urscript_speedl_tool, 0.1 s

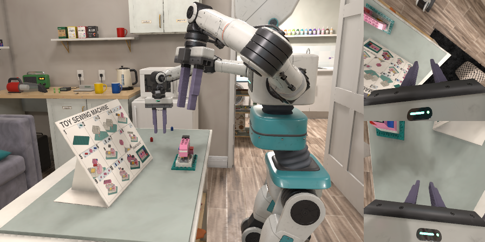R -113 392 1400, 1 100 -1, -99 1 11, 32. L 11 162 860, -17 98 -11, 57 1 -82, 41. Base. Camera 1303, 0 24 97, 100 2 0

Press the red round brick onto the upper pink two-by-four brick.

speedl(in_tool([-0.155, 0.132, 0.073, 0.00, 0.00, 0.00]), a=5) # right
rq_move(191) # right
speedl(in_tool([0.000, 0.000, 0.000, 0.00, 0.00, 0.00]), a=5) # left
rq_move(173) # left
set_base([0.000, 0.000, 0.00])
